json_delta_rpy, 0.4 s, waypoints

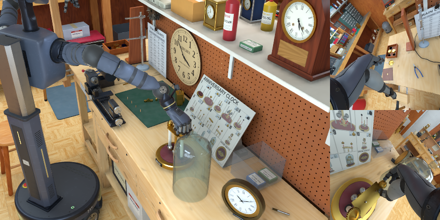R 34 -851 177, 0 0 -100, -9 -100 0, 16, tips 15 26 124, 15 69 126, 6 44 74, -10 40 66, -21 39 59. L 540 175 456, 0 0 -100, -100 0 0, 96, tips 15 12 123, 21 -106 124, 4 -106 125, -13 -107 122, -28 -104 102. Base. Camera -1114 -1381 1111, 74 40 -54, 48 -88 0

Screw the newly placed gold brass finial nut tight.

{"right": {"position": {"x": 0.5, "y": -1.3, "z": 0.7}, "rotation": {"roll": 0.1, "pitch": -0.1, "yaw": 30.6}, "thumb": {"thumb_x": -0.1, "thumb_y": -0.8, "thumb_z": 0.0}, "index": {"index_x": -0.1, "index_y": -0.3, "index_z": -0.1}, "middle": {"middle_x": 0.0, "middle_y": 0.2, "middle_z": 0.1}, "ring": {"ring_x": 0.0, "ring_y": 0.1, "ring_z": -0.5}, "little": {"little_x": 0.2, "little_y": 0.1, "little_z": -0.8}}, "left": {"position": {"x": 0.3, "y": -0.2, "z": -0.1}}}
